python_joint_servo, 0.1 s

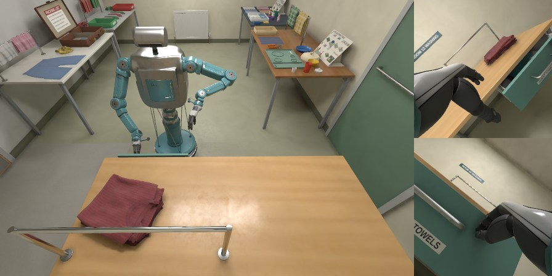R joints 33 24 -75 61 -97 -55 148, 565 -137 720, 84 19 -51, 50 11 86, 0, tips 15 41 124, 21 50 125, 4 47 123. L joints 9 75 -25 140 12 -47 63, 444 262 915, 37 -9 -93, -90 22 -38, 88, tips 15 5 124, 21 -99 126, 4 -98 126. Torso joints 278. Base. Camera 1414 387 1793, -70 -2 -72, -2 100 -1
right.servo_j([0.585, 0.418, -1.311, 1.059, -1.699, -0.954, 2.578])
right.gripper.move(0.000)
right.move_thumb(0.015, 0.041, 0.124)
right.move_index(0.021, 0.050, 0.125)
right.move_middle(0.004, 0.047, 0.123)
left.servo_j([0.163, 1.303, -0.445, 2.442, 0.202, -0.822, 1.092])
left.gripper.move(0.088)
left.move_thumb(0.015, 0.005, 0.124)
left.move_index(0.021, -0.099, 0.126)
left.move_middle(0.004, -0.098, 0.126)
torso.move(0.278)
base.move(0.000, 0.000, 0.000)

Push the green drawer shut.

right.servo_j([0.614, 0.382, -1.311, 0.983, -1.707, -0.953, 2.610])
right.move_thumb(0.016, 0.044, 0.123)
right.move_index(0.021, 0.049, 0.124)
right.move_middle(0.004, 0.051, 0.125)
left.servo_j([0.169, 1.298, -0.448, 2.438, 0.207, -0.823, 1.086])
